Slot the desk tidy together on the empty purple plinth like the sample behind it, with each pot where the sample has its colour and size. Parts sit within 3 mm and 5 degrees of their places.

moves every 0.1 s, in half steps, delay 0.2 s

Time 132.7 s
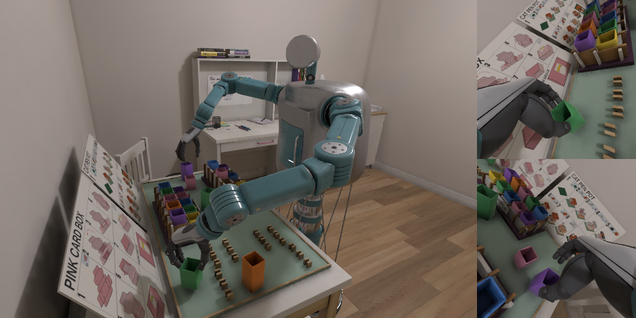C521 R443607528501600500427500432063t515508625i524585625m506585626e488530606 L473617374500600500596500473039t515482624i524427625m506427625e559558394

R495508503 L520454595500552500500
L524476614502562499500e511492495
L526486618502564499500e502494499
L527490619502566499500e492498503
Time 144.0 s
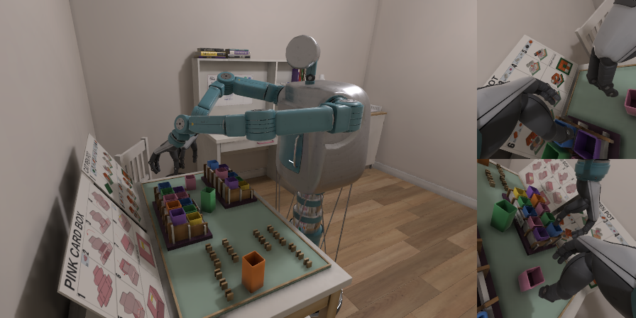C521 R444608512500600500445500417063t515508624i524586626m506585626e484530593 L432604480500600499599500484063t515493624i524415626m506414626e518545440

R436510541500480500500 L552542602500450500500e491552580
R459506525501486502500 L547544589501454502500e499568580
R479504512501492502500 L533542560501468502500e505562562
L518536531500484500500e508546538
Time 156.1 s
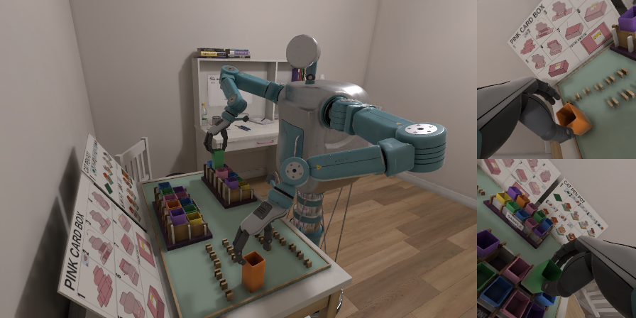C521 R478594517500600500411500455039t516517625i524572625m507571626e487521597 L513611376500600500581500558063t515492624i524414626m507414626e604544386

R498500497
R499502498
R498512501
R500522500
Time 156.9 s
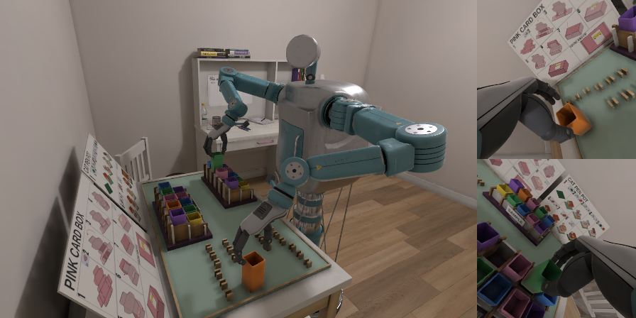C521 R477599517497600505411500454039t516517625i524572625m507571626e486523593 L513611376500600500581500558063t515492624i524414626m507414626e604544386

R500542500
R500540500
R501536502
R500528500
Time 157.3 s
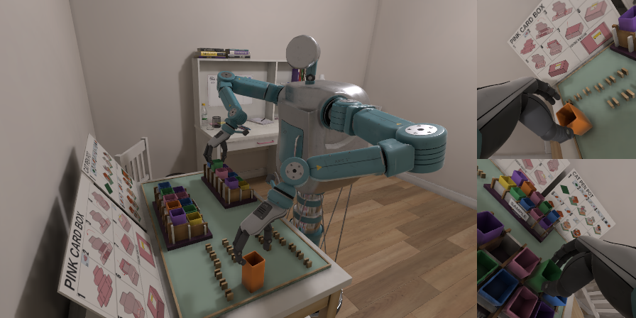C521 R477608517497600505411500454039t516517625i524572625m507571626e484528591 L513611376500600500581500558063t515492624i524414626m507414626e604544386

R500516500
hold
Rm499494498
hold
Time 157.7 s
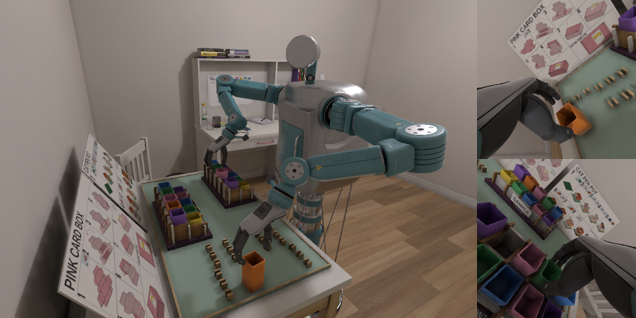C521 R477613517497600505411500454039t516517625i524572625m507571626e483532590 L513611376500600500581500558063t515492624i524414626m507414626e604544386

hold
R500502500t500504500i500498500m500497500 L501514502t500494500i500505500m500505500
Rt500501500i500501500m501500500 L501526502
Rt500499500m501501500 L500528500t500494500i500505500m500505500
R500500500t500499500i500502500m500502500 L500520500t500496500i500505500m500506500
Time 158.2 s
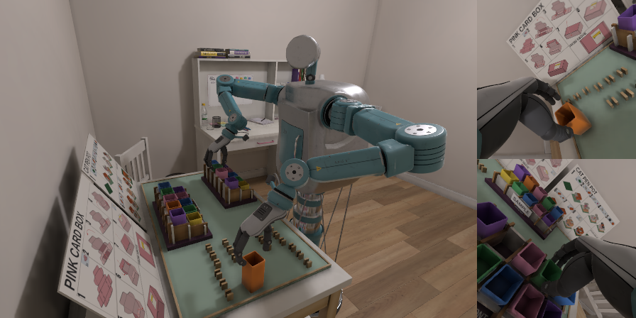C521 R477613517497600505411499454040t516516625i524572626m506571626e483532590 L513613377500600500581500558057t515489624i524417626m507417626e603544386

R500488500t500498500i500502500m500502500 L500512500t500496500i500505500m500506500
R498472501t500497500i500503500m500503500 Lt500496500i500505500m500506500
R499452513t500492500i500509500m500510500e511462524 Lt500496500i500506500m500506500
R497438528499500498500t500488500i500514500m500515500e519452543 Lt500496500i500506500m500506500
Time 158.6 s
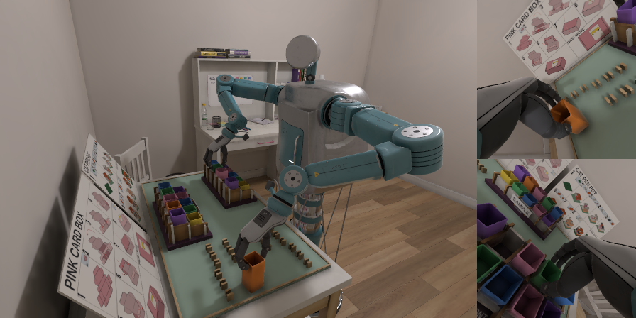C521 R477611517497600505411500454044t516515625i524574626m506574626e483532590 L513617377500600500581500558045t515484625i524423626m507424626e602545385

R495428557498500497500t500485500i500517500m500517500e536452582 Lt500501500i500506500m500501500
R493428579495500496500t500485500i500514500m500516500 Lt501496500i499501500m500502499
R491430588t500491499i500511499 Lt501491498i499502499m500503498
R494444584496500498500 L501496502t501490498
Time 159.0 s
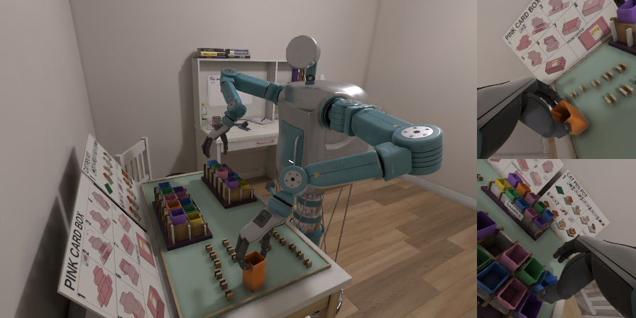C521 R476598525498600503411500454076t515500625i524591626m507591626e488524600 L513617377500600500581500558041t515484625i524428626m507427626e602545385

R495458564i500503500 L500480500t500490499i500505499m500505499
R496472541498500497500 L498458501
R497484521 L498432508
R497494507500500500500 L495416525
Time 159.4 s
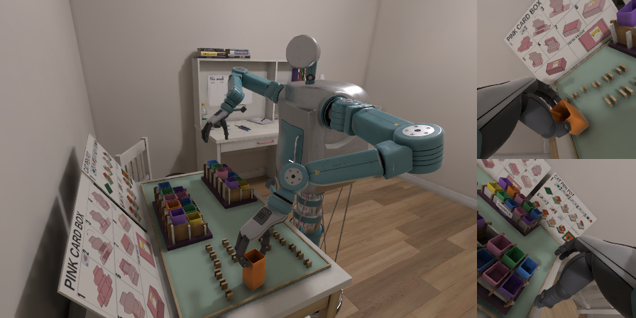C521 R475587541499600500411500454090t515494624i524600625m507599626e501522623 L513614377500600500581500558039t515482624i524427625m507427625e603545385

L486430562500502500500
L479454598500504500500
L474470619500504500500e448492491
L474476623500504500500e435486493
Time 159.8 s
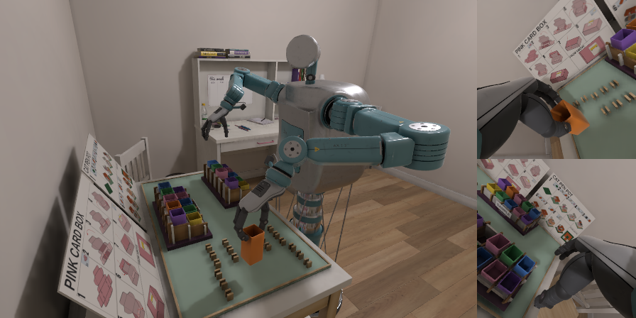C521 R475586542500600500411500454090t515494624i524600626m507599626e504523626 L511599386500600500582500557039t515482625i524428625m507428626e604543386

L474478623500504500500e418482497
Re502494499 L477482624500506500500e407482505
L474484623
L474486623502504499500
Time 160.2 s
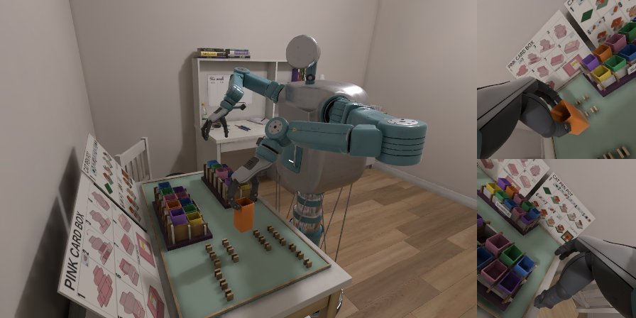C521 R475586542500600500411500454090t515494624i524600626m507599626e504523626 L506594412500600500584501555039t515482625i524428625m507428626e591540385

L475486625502506499500
L475486625502506499500e377478546
L474484623500506500500e377476561
L474486623500506500500e382480572
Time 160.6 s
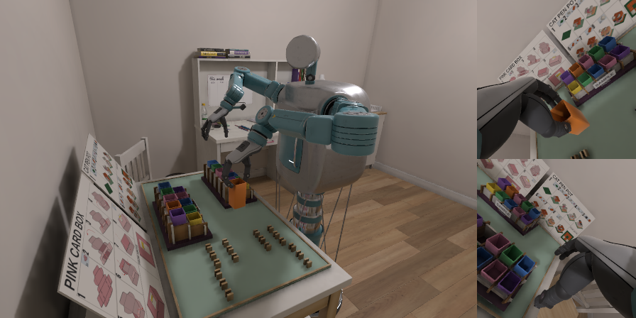C521 R475586542500600500411500454090t515494624i524600626m507599626e504522626 L501591438500600500586500552039t515482625i524428625m507428626e567537389

L475488625e389486582
L475488625502504499500e398488592
L475490625500506500500e409488602
L475494625500506500500
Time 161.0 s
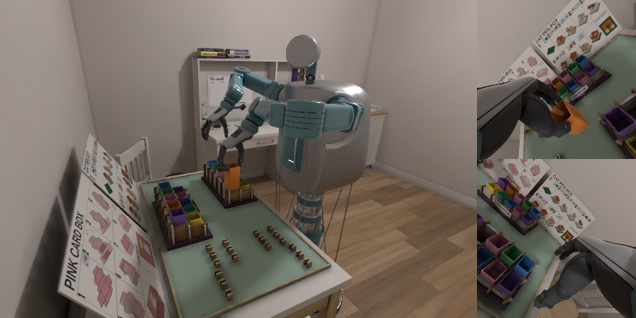C521 R475586542500600500411500454090t515494624i524600626m507599626e504522626 L495588464500600500587500549039t515482625i524428625m507428626e542533404

L477504617501506502500
L480516600
L488528561
L496538522500502500500
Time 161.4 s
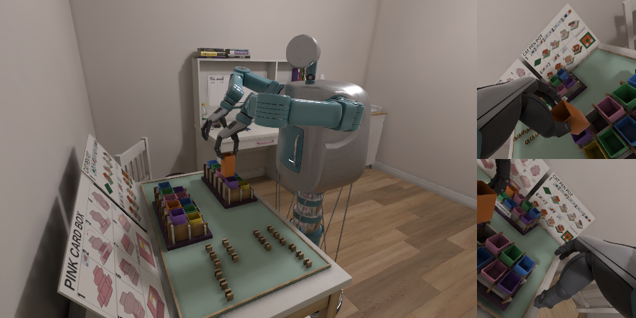C521 R475586542500600500411500454090t515494624i524600626m507599626e504522626 L490588489500600500589500546039t515482625i524428625m507428626e525532426

L498528501
Lt502491499
L500500500
R501500502
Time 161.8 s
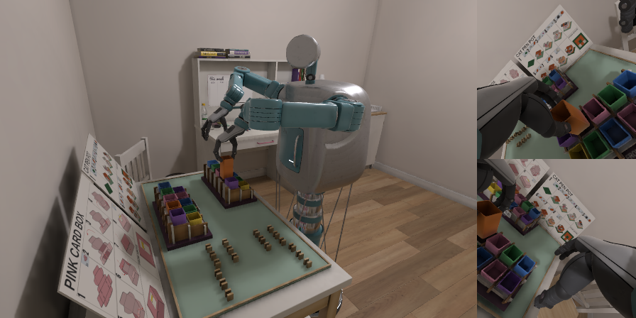C521 R475586542500600500411500454090t515494624i524600626m507599626e504522626 L489594494500600500589500545039t515482625i524428625m507428626e521536434

hold
hold
L499500498
L497506499
L497518499t500491498e498502501
